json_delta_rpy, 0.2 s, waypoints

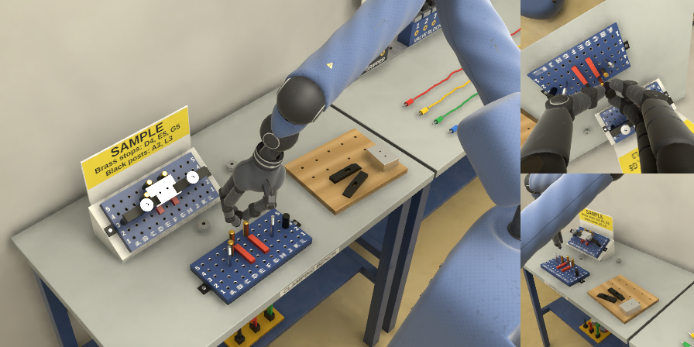R 584 159 1027, 23 20 -95, 40 87 28, 4, tips 0 -14 176, 15 13 178, -15 13 178. Base. Camera -259 766 2155, 57 -44 -70, -61 -79 1

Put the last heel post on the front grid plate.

{"arm": {"position": {"x": -11.5, "y": 59.5, "z": -12.4}, "rotation": {"roll": -2.6, "pitch": 6.5, "yaw": 0.4}, "grip": 0.00, "thumb": {"thumb_x": 0.0, "thumb_y": 8.1, "thumb_z": -3.4}, "index": {"index_x": 0.0, "index_y": -6.6, "index_z": -2.2}, "middle": {"middle_x": 0.0, "middle_y": -5.8, "middle_z": -2.0}}}
